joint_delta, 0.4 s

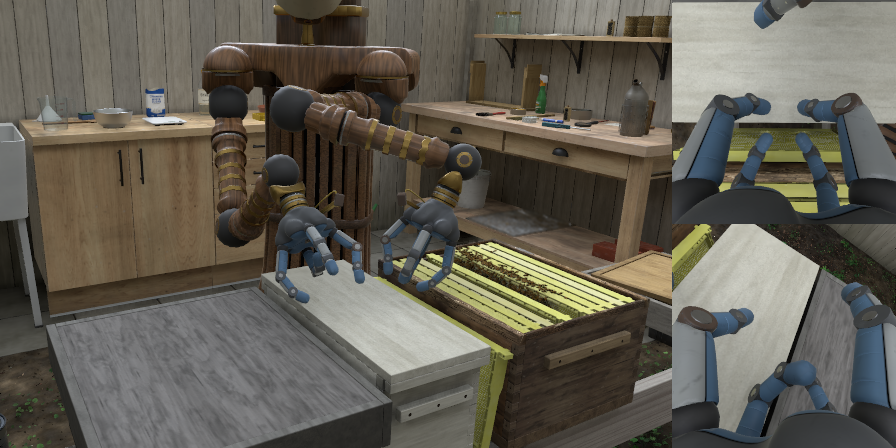R joints -24 43 -14 87 16 -84 105, 783 279 820, 47 52 -71, 53 -81 -24, 99, tips 0 -69 179, 110 0 179, -7 49 177, 26 0 114. L joints -22 98 101 116 -72 -99 -4, 631 419 805, 36 -35 -86, -6 -93 35, 59, tips 0 40 179, 40 0 179, 0 -39 179, -40 0 179. Torso joints 119. Camera 1973 601 1319, -93 -24 -28, -25 97 2

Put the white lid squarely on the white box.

R506497503523503480498530t500495500i464500500m507525502r405500565 L494507489514489492495521t500513500i513500500m500487500r487500500
